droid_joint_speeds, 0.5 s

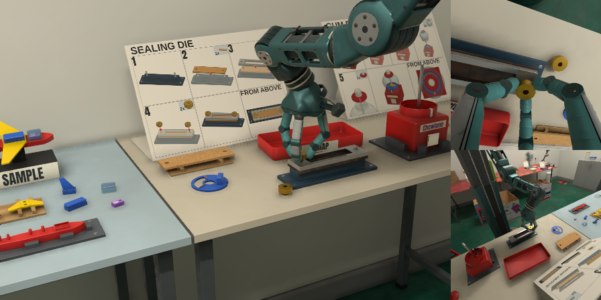R joints 12 31 52 -32 -100 -63, 495 -133 67, 4 6 -100, 64 77 7, 23, tips 0 -20 152, 17 10 151, -17 10 152. Torso joints 810. Base. Camera -109 801 517, 61 -70 -37, -76 -65 -4

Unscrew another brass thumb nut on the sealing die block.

[0.02, -0.38, 0.63, 0.09, 0.96, -1.88, 0.94, 0.000, 0.000, 0.000, 0.000, 0.000, 0.000, 0.000, 0.000, 0.000, 0.000, 0.000, 0.000, 0.000]
